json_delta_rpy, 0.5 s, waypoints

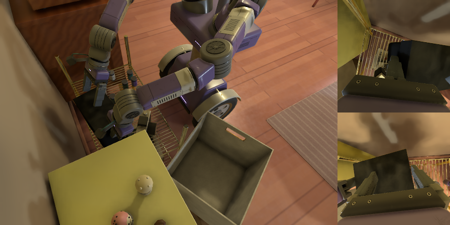R 677 143 658, 47 22 -85, 15 -97 -17, 94. L 659 301 593, 29 -19 -94, 11 -97 23, 0. Camera 676 674 1287, -30 -44 -85, -87 49 6

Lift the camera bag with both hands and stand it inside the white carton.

{"right": {"position": {"x": -2.1, "y": 10.1, "z": -0.6}, "rotation": {"roll": 3.3, "pitch": 0.5, "yaw": 1.3}}, "left": {"position": {"x": 1.7, "y": -8.7, "z": 2.7}, "rotation": {"roll": -3.2, "pitch": -0.3, "yaw": -0.6}}}
